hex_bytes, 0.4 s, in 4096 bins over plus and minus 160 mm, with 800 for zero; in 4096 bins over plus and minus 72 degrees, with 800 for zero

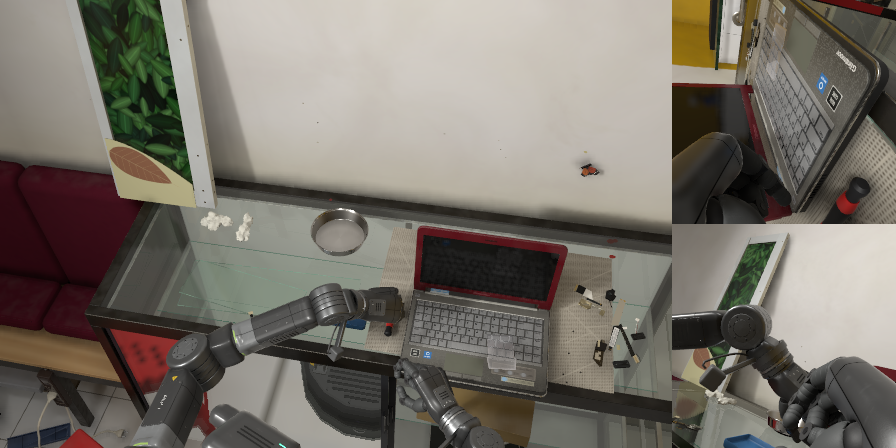R 63 1290 719, -62 57 53, -12 -74 66, 6, tips 17 32 106, 18 62 107, 7 44 75, -10 40 66, -21 39 60. L 54 1344 931, 11 76 64, -99 0 17, 14, tips 15 -27 124, 15 -67 125, 7 -44 75, -10 -40 66, -22 -39 60. Camera 1422, -3 75 66, 100 5 0

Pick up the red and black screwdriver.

8027FF7FF800800800F0180080080080080080080080080080080080080080080089278F93983279C830DAB800800800800800800800800800800800800800800800
